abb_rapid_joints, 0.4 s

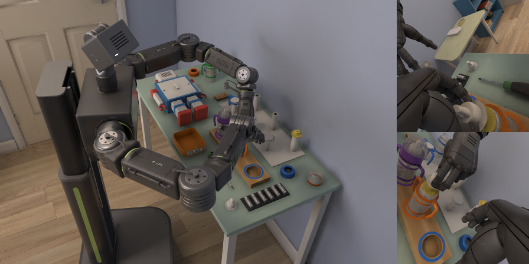R joints 100 46 -98 109 86 -51 16, 520 -86 202, 0 0 -100, 65 76 0, 80, tips 13 -7 104, 18 85 105, 3 85 105, -11 86 102, -24 84 88. L joints 92 35 -94 85 122 -65 -58, 522 62 171, 0 0 -100, 18 98 0, 25, tips 12 -18 104, 20 -55 106, 5 -56 105, -8 -36 48, -18 -34 43. Torso joints 646. Base. Camera 241 -1026 1147, 8 74 -67, 99 -10 0
T_ROB_R: MoveAbsJ [99.8,46.1,-97.9,108.7,86.4,-50.9,15.9], vmax, fine, tool0;
T_ROB_R: g_MoveTo 80.3;
T_ROB_R: Set_thumb [12.6,-7.4,104.2];
T_ROB_R: Set_index [18.1,85.4,105.5];
T_ROB_R: Set_middle [3.1,85.4,104.9];
T_ROB_R: Set_ring [-10.8,86.1,102.0];
T_ROB_R: Set_little [-23.6,84.4,87.7];
T_ROB_L: MoveAbsJ [91.8,34.6,-94.0,84.8,122.3,-64.6,-57.9], vmax, fine, tool0;
T_ROB_L: g_MoveTo 24.9;
T_ROB_L: Set_thumb [12.4,-18.2,104.4];
T_ROB_L: Set_index [20.4,-55.3,105.6];
T_ROB_L: Set_middle [5.4,-56.1,105.0];
T_ROB_L: Set_ring [-8.2,-35.6,47.5];
T_ROB_L: Set_little [-18.2,-34.5,43.1];
Set_torso [646.0];
Set_base [0.0,0.0,0.0];

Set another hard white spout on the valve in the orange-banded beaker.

T_ROB_R: Set_thumb [12.7,-7.4,104.4];
T_ROB_R: Set_index [18.0,85.5,105.8];
T_ROB_R: Set_ring [-10.8,86.3,102.0];
T_ROB_R: Set_little [-23.5,84.6,87.8];
T_ROB_L: MoveAbsJ [89.7,34.7,-94.2,84.6,121.2,-63.3,-59.0], vmax, fine, tool0;
T_ROB_L: g_MoveTo 10.2;
T_ROB_L: Set_thumb [13.5,-30.9,101.7];
T_ROB_L: Set_index [19.3,-48.8,103.9];
T_ROB_L: Set_middle [5.3,-52.1,103.7];
T_ROB_L: Set_ring [-8.3,-34.9,48.0];
T_ROB_L: Set_little [-17.9,-34.5,43.0];
